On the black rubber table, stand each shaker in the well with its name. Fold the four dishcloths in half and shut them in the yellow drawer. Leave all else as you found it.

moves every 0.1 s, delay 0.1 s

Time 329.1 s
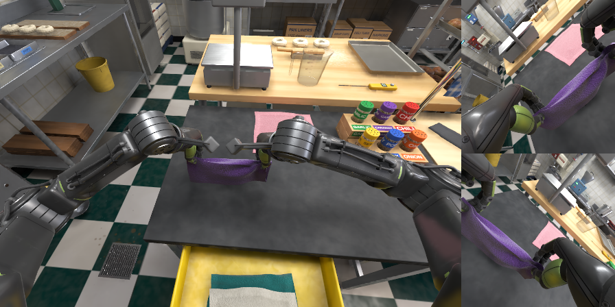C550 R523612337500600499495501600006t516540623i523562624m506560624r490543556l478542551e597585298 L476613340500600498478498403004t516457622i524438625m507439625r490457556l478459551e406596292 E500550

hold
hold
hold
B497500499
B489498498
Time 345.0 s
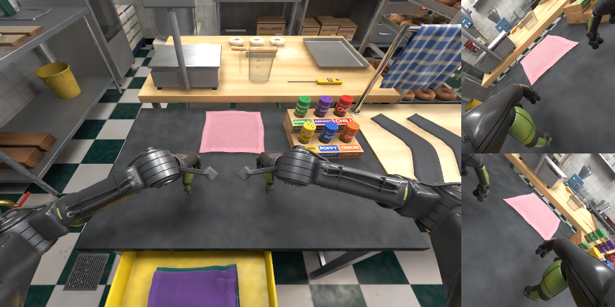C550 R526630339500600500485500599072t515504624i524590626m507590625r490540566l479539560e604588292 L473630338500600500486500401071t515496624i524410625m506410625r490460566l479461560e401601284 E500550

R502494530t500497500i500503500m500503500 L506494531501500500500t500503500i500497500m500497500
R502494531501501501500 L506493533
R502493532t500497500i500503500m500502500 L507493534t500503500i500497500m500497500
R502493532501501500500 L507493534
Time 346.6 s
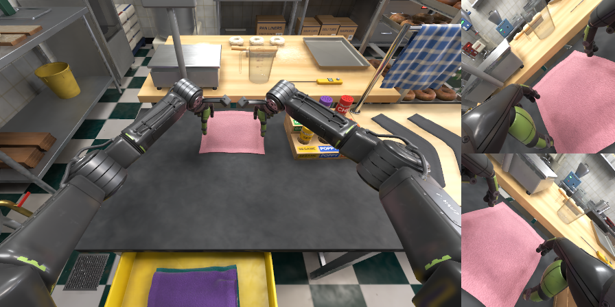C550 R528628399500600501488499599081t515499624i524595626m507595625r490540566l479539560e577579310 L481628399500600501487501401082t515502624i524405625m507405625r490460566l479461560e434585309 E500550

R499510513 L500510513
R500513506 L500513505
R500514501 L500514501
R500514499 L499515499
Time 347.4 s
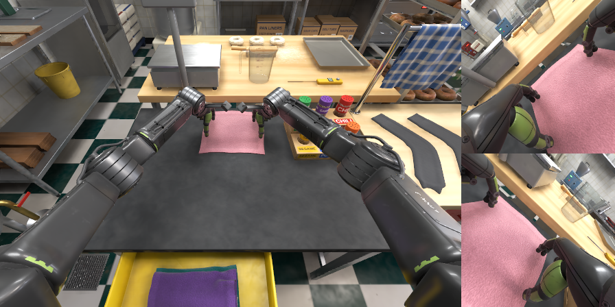C550 R527636401500600502489498599081t515499624i524595626m507595625r490540566l479539560e571582310 L481637402500600502487502401082t515502624i524405625m507405625r490460566l479461560e440586310 E500550

hold
hold
hold
R500498498
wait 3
R499499499 L500499499
R499500500 L499501499
R498502500 L499502499
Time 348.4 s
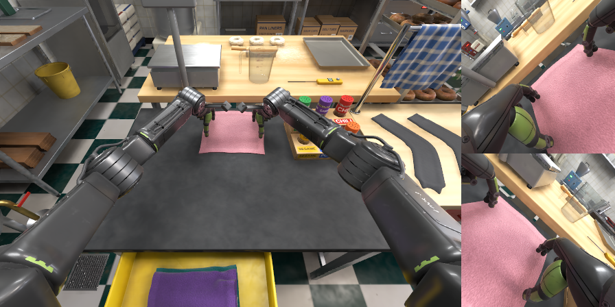C550 R527637402500600502489498599081t515499624i524595626m507595625r490540566l479539560e570582310 L481637402500600502487502401082t515502624i524405625m507405625r490460566l479461560e441586310 E500550

R499502500 L499503499
R499503500 L500503499
R500503499 L500502498
R500503498 L499502498
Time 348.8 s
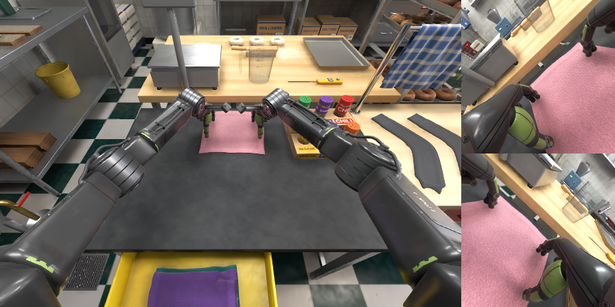C550 R527638402500600502488498599081t515499624i524595626m507595625r490540566l479539560e569582311 L481639403500600502487502401082t515502624i524405625m507405625r490460566l479461560e441587310 E500550

R500502498 L499502498
R500502499 L500503498
R500502499 L500502499
R500502498 L500502499
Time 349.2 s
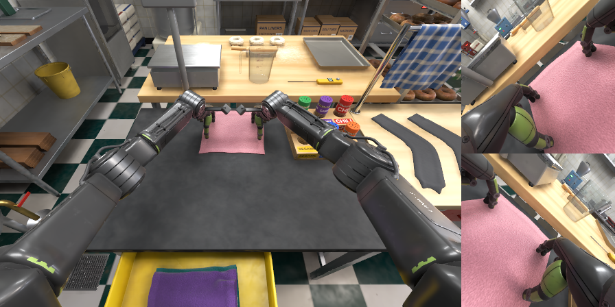C550 R527640402500600502489498599082t515498624i524595626m507595625r490540566l479539560e568583310 L481641403500600502487502401082t515502624i524405625m507405625r490460566l479461560e442587310 E500550

R500503498 L500503499
hold
R500503499 Lm500499500
R500504499i500500499 L499503498
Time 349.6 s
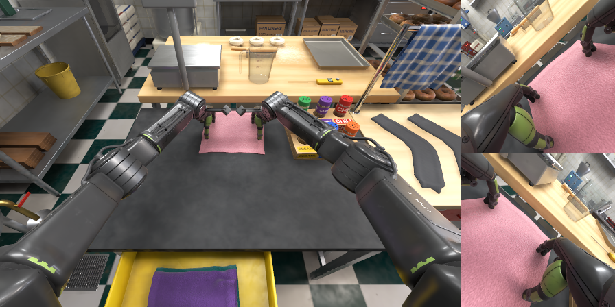C550 R527640403500600502489498599082t515498624i523595626m507595625r490540566l479539560e568583311 L481641403500600502487502401082t515503624i524405625m506406625r490460566l479461560e443587310 E500550

Rm499501500 Lt500498501m500498500
L499504498i500499500
hold
Ri501500500
Lm500498501
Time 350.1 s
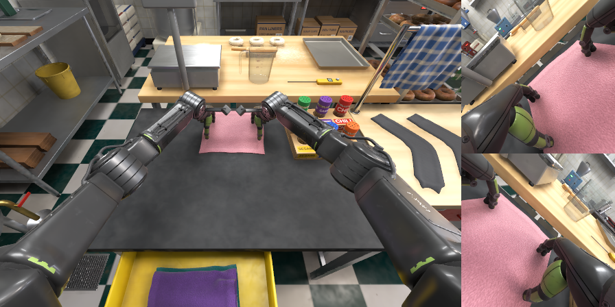C550 R527640403500600502489498599082t514498624i524595625m506595625r490540566l479539560e567583311 L481641403500600502487502401082t515502625i524405625m506405626r490460566l479461560e443587311 E500550

Rm500502500
hold
Ri500500501 Lt501499500
Rt501505501i500496501m500498500 Lt500497501i500502501m500501500
Rt501511501i499493501m500495500r500500498l500500498 Lt500489501i500506501m500505500r500500498l500499498
Rt501518501i499490500m500492500r500500497l501500497 Lt501481501i499510501m500509499r500500497l500500497
Rt501523501i499489501m500490500r500500497 Lt501478500i499510500m500510499r500500497
Rt501522500i500490500m500491500r500500497l501501497 L499504499i499508500m500509499r500500497l501500497
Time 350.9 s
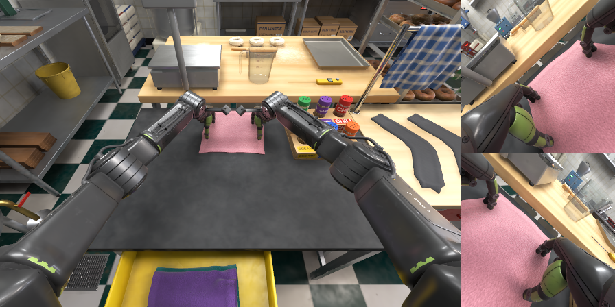C550 R527640403500600502489498599073t514502625i523589626m506590625r490540563l479539558e567583312 L481641403500600502487502401073t515498625i523411626m506410625r490460564l479461557e443587311 E500550

Rt501520499i500491500m500492499r500500497 Lt501481499i500508500m500507500r500500497
Rt502518498i500492499m500494499r500500497l500500498 Lt501481498i500508499m500507499r500500497l501499498
Rt502516498i499492499m500494499r500500497l500500498 Lt501482498i500508499m500507499r500499497l500499498
Ri499492499m500494500l500500498 Lt501483498i500509499m500508499l500500498
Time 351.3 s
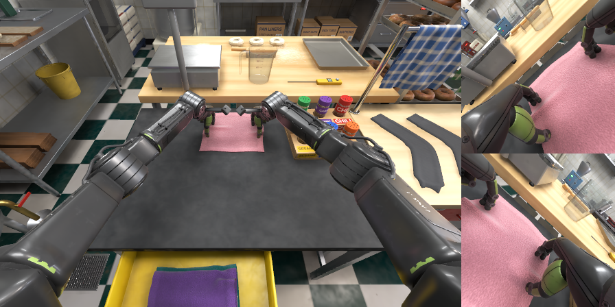C550 R527640403500600502488498599053t514513625i524581626m506582624r490540560l479540555e567583312 L481641404500600501487502401053t515487625i523418626m507419624r490460560l479460555e443587311 E500550

Rt501510499r500501498l500501498 Lt501488498i500508499m500507500r500499497l500500498
R501503499t501507499i500496500l500500499 Lt501491498i500506499m500504500r500500499l500500499
Rt501503500i501500500m500501500r500500502l500500502 L499503499t501499500i500501500m500499501r500500502l500500502
Rt500498500i501504500m500504501r500499504l501499506 Lt500506501i500496501m500495501r500501504l500501503
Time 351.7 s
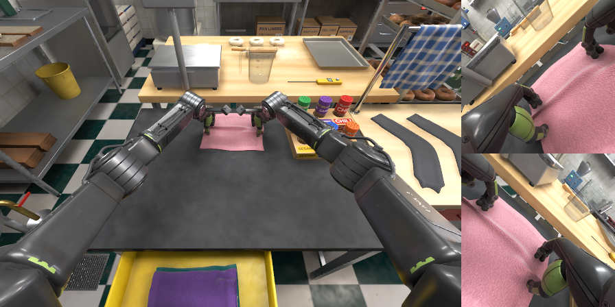C550 R526640403500600502488498599046t515516624i523577625m506577624r490541558l478540553e567583311 L481641404500600502487502401040t515480623i524424625m507425624r490459558l478460553e443587311 E500550

Rt500496500i500505500r500500507l500499505 Lt500508501i500494501m500493501l500501506
Rt500496500i500505500m501504501l500500504 Lt500510501i500493500m500493501r500500502
Rt500496500i500505500m501504500l500500502 Lt501511501i500494500m500494501r500500502
Rt500495500r500500502 Lt501512501i500495500r500500502l501500502
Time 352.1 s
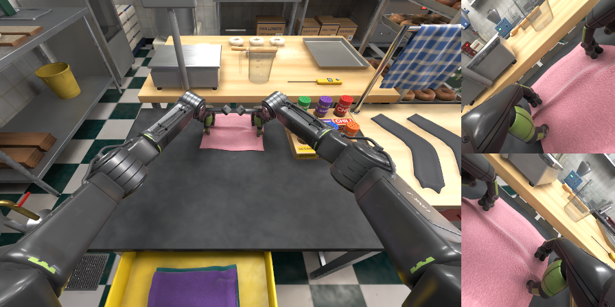C550 R526640403500600502488498599051t515514624i523580625m506580625r490540565l478539559e568583311 L481641404501600502487502401047t515481624i524420625m507420625r490460562l478461558e443587310 E500550

Ri500503501m500504501 Lt501512500m499496501r500500502
R501504498t501495501m500503501 L499504497t501513500r500500502
Rt501495501 Li500499500r500500502
Rt501503500i500499500m500499500 Lt500499500i500501500m500501500
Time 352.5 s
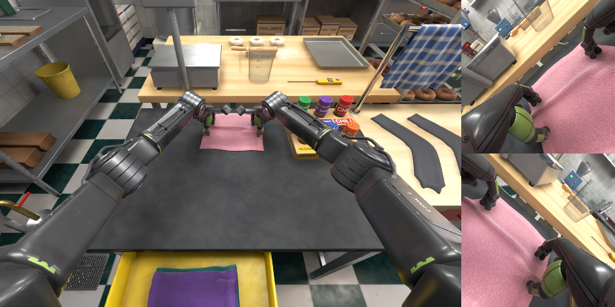C550 R526640403500600502488498599053t515514624i523582626m507582625r490540566l479539559e568583311 L481641404500600502486502401054t515486624i524417625m506417625r490460565l479461560e443587310 E500550

Rt501511499i500495499m500495499r500500498l500500498 Lt501489499i500505500m500505499r500499499l500499498
Rt501518497i499491499m500491498r500500497l501500497 L499505497t501481497i499509499m500509498r500500497l500500497
R501503498t501520497i499490499m499490498 Lt501478496i499510499m500510498l501500497
R501503499t502521496i499491499m499492499r500500497l501501497 Lt502479496i499509499m500509498r500500497l501500497
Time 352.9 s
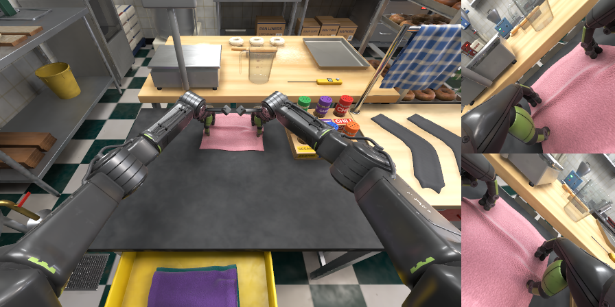C550 R527640403500600502488498599041t515520624i523577625m507576624r491540564l479539557e567583312 L481641404500600502487502401043t515480623i523422625m506423624r490460563l479461558e443587311 E500550

Rt501512498i500492499m500494500r500500497 Lt501486497i500508499m500507499r500500497
R501503498i500493499m500495500l500500498 Lt501491498i500509499m500507499r500500497l500500498
R502503497t500500501i500495500r500500497l500500498 Lt500497500m500505500r500500497l500500498
Rt500498501i500497500m500498500l500500498 Lt499502502i500505500m500503501l500499498
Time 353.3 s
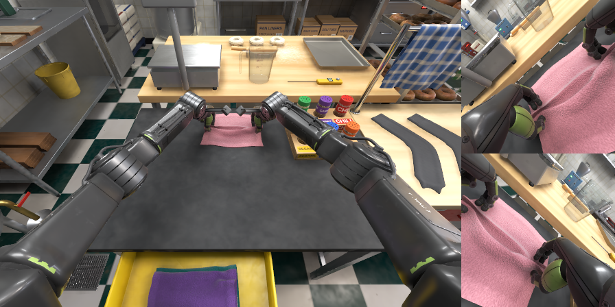C550 R526640403500600502488497599021t516534622i523571624m506570624r491540561l479540554e568583311 L481641404501600503487503401019t517463620i523427625m506430623r491460560l479461555e442587310 E500550

R502504497t499496501r499501497l500501498 L498504496t499505502r500499498l500499498
Rt499496501i500498500m500499500r499500499l500500499 Lt499505502i500503500l500499498
Rt499493502i500499500m500500501r500500502l500500502 L498505496t499505502m500501500r499499499l500499499
Rt499495502i501500500m500501501r500500508l500499507 Lt500500501i500505500m500503500r499498500
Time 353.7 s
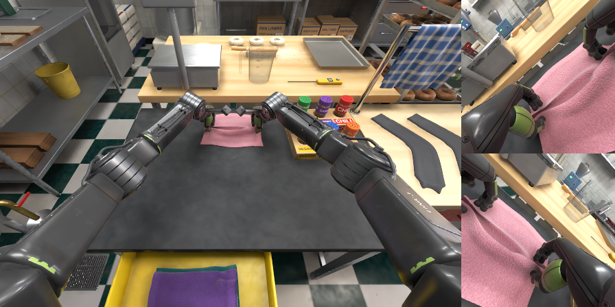C550 R526640403499600503488497599022t516534622i523570625m506570624r490540558l479540552e568583311 L481641404501600503487503401021t516465622i523427625m506430624r491459558l479459552e442587310 E500550

Rt500503500i500497500m500497500r500500505l500499505 Lt500493498i499508499m500506499
Rt500511497i499493498m500494498r500501500l501500500 Lt500492498i499509499m499507499r500499499
Rt500511497i499492499m500492498r500500497 Lt500495499r500499499l500499499
R501505497t501512496i499492498m500492498r500500497 Lt501492498i499510498m499508498
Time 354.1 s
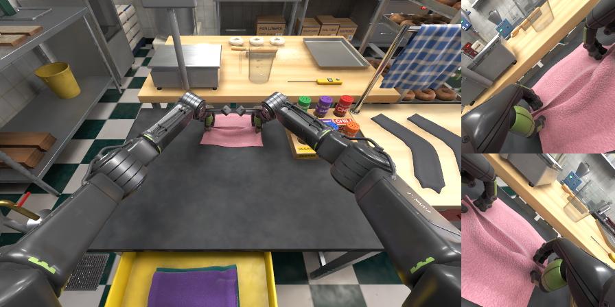C550 R527640403500600503488497599016t516537622i523568624m506568624r490541563l479539556e568583311 L481641404501600503487503401016t516462622i523430625m506433624r490458557l478459552e443587310 E500550

Rt501509497i500493499m499493499r500500497l500500498 Lt501491497i499510498m500508498r500499499
Ri500493499m499493499l500500498 Lt501490497i499510498m500508498
Rt501508498r500501497l500501498 Lt501490496i500509498
Ri499493498m500492498l500501498 Lt501489496i500509498m500507498
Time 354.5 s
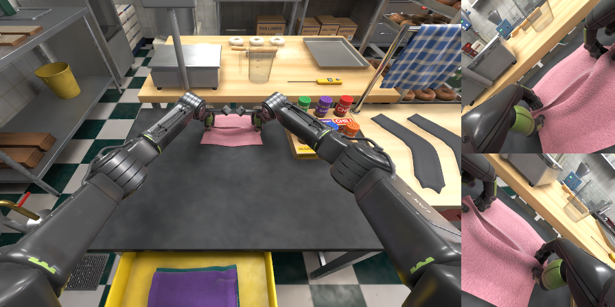C550 R526640403500600503488497599010t516541621i523565625m506566624r490540559l479540554e568583311 L481641404501600503486503401011t516461622i523433625m506436624r490457556l478458551e442587310 E500550

Rt501509497i499493498r500501498l500501498 Lm500507498
Ri499492498m500491497 Li499509498
Rr499501498l500501499 Lm499507498
Rm499492498 Lt501489496
Rt501510497r499501499
Lm500507498
Rm500492497
Rt501510496i500492498m500491497r500501500 L499504497
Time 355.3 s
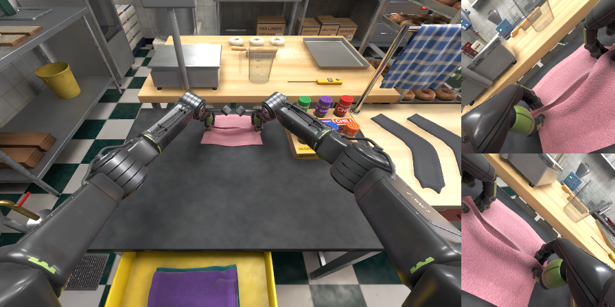C550 R526640403500600503488497599008t516541622i524564625m507565624r490543556l478542551e567583311 L481641404501600503487503401009t516460622i523436625m506437624r490457556l478458551e443587310 E500550

Li499509498
Lt501488496
Rt501511496i499492498
L499505496m500507498
Lm500508497
Lt501488495i499509497
Rt501513495i499491498m499490497 L499505497t501486494i499510497m499509496
R502504496t501513494i499490497 L499504497t501485494
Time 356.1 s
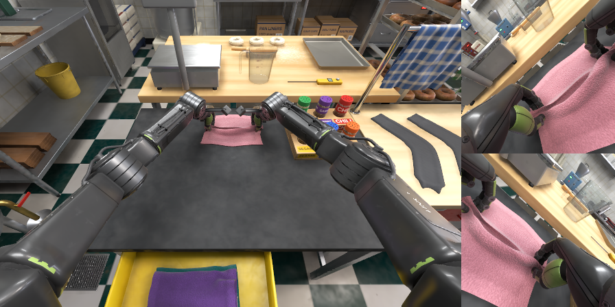C550 R526640403500600503488497599008t516542622i524563625m507565625r490543556l478542551e567583311 L481641404501600503487503401008t516460622i524436625m507438624r490457556l478458551e443587310 E500550

Rt501514494m499489496
R502503497 L498503497
R502502497 L498502497
R502501497 L499501497
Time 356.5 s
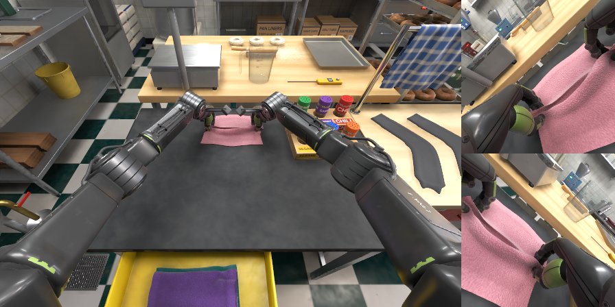C550 R526640403499600503488497599006t516542622i524562625m506564625r490543556l478542551e568583311 L481641403501600502487503401007t516459622i524436625m506438624r490457556l478458551e442587310 E500550

R502499497 L499499497i498510497
R502498497 L499498497
R502494498 L499494498
R502488498 L499488498
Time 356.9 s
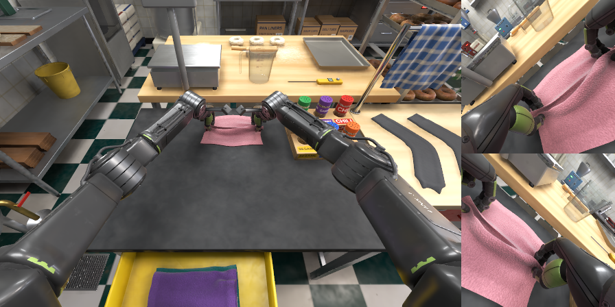C550 R526639402500600502488498599005t516542622i524561624m506562624r490543556l478542551e568583310 L481640403500600502487502401006t516459622i523437625m506438624r490457556l478458551e442587310 E500550

R502481497t501514494 L498481497
R501476496m500491497 L498476496
R501473496499500500500 L499472495499500500500
R502470495i498491498 L499470493
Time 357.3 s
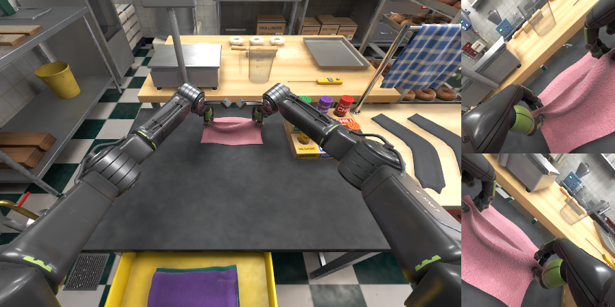C550 R527630401500600501488498599005t516542622i524561624m506562624r490543556l478542551e572580311 L481631402500600501486501401006t516459622i523437625m506438624r490457556l478458551e439585310 E500550

R501468493499499500500t501515494 L498468492499501500500m500509497
R501468492498499499500i498491497m499491496 L498468491499501501500
R501471490t501516494i498491497 L498470488498501501500
R501476486m500490496 L498475485t501485494
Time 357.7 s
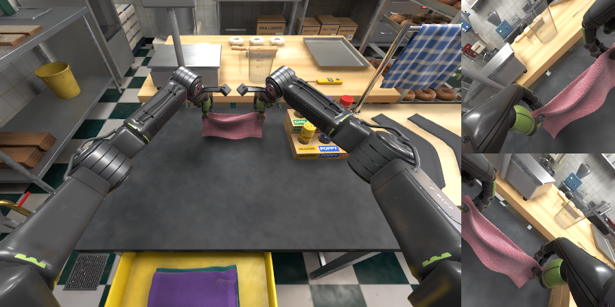C550 R527618398500600500487500599005t516541622i524561625m506561624r490543556l478542551e575576312 L481619398499600500485500401006t516459622i523437625m507439624r490457556l478458551e435582311 E500550

R501482480t501516493 L498482480
R500489474499500500500i499490497e517499495 L496490474
R499495470e518501494 L496495470i499510497
R498498470t501517493 L496498470e480508491
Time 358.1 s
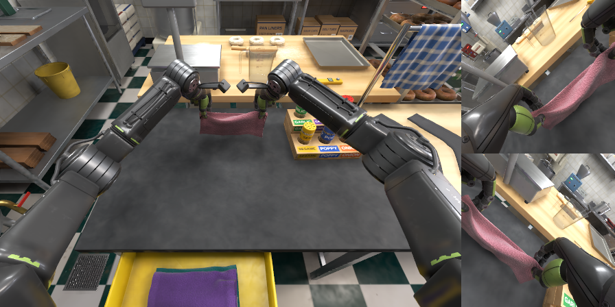C550 R526613389500600499487501599004t517541623i524560625m507561625r490543556l478542551e583575309 L480614388500600500485499401006t516459622i523437625m507439624r490457556l478458551e427585308 E500550

R498500472 L496499472
R499499475 L497499475t501484493
R499500478 L497499479
R500499482m499489496 L498499482
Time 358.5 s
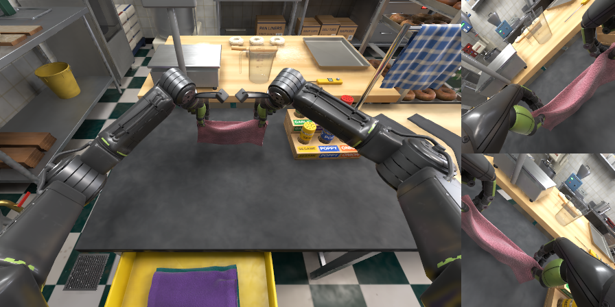C550 R525613378500600499487501599004t517542623i524561625m507561625r490543556l478542551e588577306 L479614378500600499485499401006t516459622i524438625m507439624r490457556l478458551e421588305 E500550

R500499485 L498499484
R500499487i498490496 L498499486
R499499490i498489496 L498499490
R500499494t501518492
